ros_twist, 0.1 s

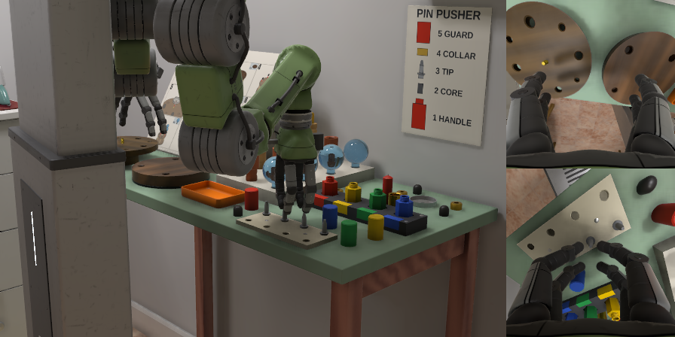R 298 -47 42, 0 0 -100, 31 95 0, 19, tips 18 -17 146, 18 17 147, -18 17 147, -18 -17 147. L 195 494 110, 0 0 -100, 34 -94 0, 126, tips 18 74 147, 18 -74 147, -18 -74 147, -18 74 147. Base. Camera -422 -1125 448, 49 84 -25, 86 -50 0

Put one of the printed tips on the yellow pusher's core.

right_twist: {linear: {x: 0.004, y: 0.004, z: -0.040}, angular: {x: 0.00, y: 0.00, z: 0.00}}
right_gripper: {position: 0.019}
right_thumb: {thumb_x: 0.000, thumb_y: 0.000, thumb_z: 0.000}
right_index: {index_x: 0.000, index_y: 0.000, index_z: 0.000}
right_middle: {middle_x: 0.000, middle_y: 0.000, middle_z: 0.000}
right_ring: {ring_x: 0.000, ring_y: 0.000, ring_z: 0.000}
left_twist: {linear: {x: 0.000, y: 0.000, z: 0.000}, angular: {x: 0.00, y: 0.00, z: 0.00}}
left_gripper: {position: 0.126}
left_thumb: {thumb_x: 0.000, thumb_y: 0.000, thumb_z: 0.000}
left_index: {index_x: 0.000, index_y: 0.000, index_z: 0.000}
left_middle: {middle_x: 0.000, middle_y: 0.000, middle_z: 0.000}
left_ring: {ring_x: 0.000, ring_y: 0.000, ring_z: 0.000}
cmd_vel: {linear: {x: 0.000, y: 0.000}, angular: {z: 0.00}}
